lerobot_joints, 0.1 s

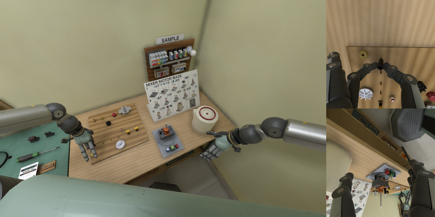R joints 92 70 -123 126 -38 -4 -29, 400 -206 947, 11 46 -88, -97 25 1, 126, tips 0 -75 145, 23 74 147, 0 74 147, -23 74 146. L joints 88 83 -122 108 -59 -9 -40, 352 479 880, -3 -1 -100, 88 47 -3, 8, tips 0 14 144, 23 -94 136, 0 -12 146, -23 -92 138. Torso joints 848. Base. Head 7 51. Camera 129 10 1569, 62 7 -78, 11 -99 0
{"right_j1.pos": 91.7, "right_j2.pos": 69.9, "right_j3.pos": -123.0, "right_j4.pos": 125.5, "right_j5.pos": -37.6, "right_j6.pos": -4.1, "right_j7.pos": -28.9, "right_grip.pos": 100, "right_thumb_x.pos": 0.0, "right_thumb_y.pos": -75.5, "right_thumb_z.pos": 144.7, "right_index_x.pos": 23.0, "right_index_y.pos": 73.9, "right_index_z.pos": 146.6, "right_middle_x.pos": 0.0, "right_middle_y.pos": 73.7, "right_middle_z.pos": 146.6, "right_ring_x.pos": -23.0, "right_ring_y.pos": 74.1, "right_ring_z.pos": 146.3, "left_j1.pos": 88.3, "left_j2.pos": 82.5, "left_j3.pos": -122.1, "left_j4.pos": 107.5, "left_j5.pos": -58.6, "left_j6.pos": -8.9, "left_j7.pos": -39.9, "left_grip.pos": 7, "left_thumb_x.pos": 0.0, "left_thumb_y.pos": 13.8, "left_thumb_z.pos": 144.1, "left_index_x.pos": 23.0, "left_index_y.pos": -94.2, "left_index_z.pos": 136.3, "left_middle_x.pos": 0.0, "left_middle_y.pos": -12.2, "left_middle_z.pos": 145.9, "left_ring_x.pos": -23.0, "left_ring_y.pos": -91.5, "left_ring_z.pos": 138.2, "t1.pos": 848.1, "forward.pos": 0.0, "left.pos": 0.0, "turn_left.pos": 0.0, "pan.pos": 6.6, "tilt.pos": 51.0}

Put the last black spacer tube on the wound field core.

{"right_j1.pos": 91.7, "right_j2.pos": 69.9, "right_j3.pos": -123.0, "right_j4.pos": 125.5, "right_j5.pos": -37.6, "right_j6.pos": -4.1, "right_j7.pos": -28.9, "right_grip.pos": 100, "right_thumb_x.pos": 0.0, "right_thumb_y.pos": -75.9, "right_thumb_z.pos": 144.5, "right_index_x.pos": 23.0, "right_index_y.pos": 74.4, "right_index_z.pos": 146.7, "right_middle_x.pos": 0.0, "right_middle_y.pos": 74.5, "right_middle_z.pos": 146.3, "right_ring_x.pos": -23.0, "right_ring_y.pos": 73.6, "right_ring_z.pos": 146.2, "left_j1.pos": 89.4, "left_j2.pos": 83.4, "left_j3.pos": -121.0, "left_j4.pos": 108.6, "left_j5.pos": -60.9, "left_j6.pos": -8.7, "left_j7.pos": -39.6, "left_grip.pos": 0, "left_thumb_x.pos": 0.0, "left_thumb_y.pos": 5.7, "left_thumb_z.pos": 141.2, "left_index_x.pos": 23.0, "left_index_y.pos": -90.1, "left_index_z.pos": 139.3, "left_middle_x.pos": 0.0, "left_middle_y.pos": 0.6, "left_middle_z.pos": 140.9, "left_ring_x.pos": -23.0, "left_ring_y.pos": -87.4, "left_ring_z.pos": 140.8, "t1.pos": 848.1, "forward.pos": 0.0, "left.pos": 0.0, "turn_left.pos": 0.0, "pan.pos": 6.6, "tilt.pos": 51.0}
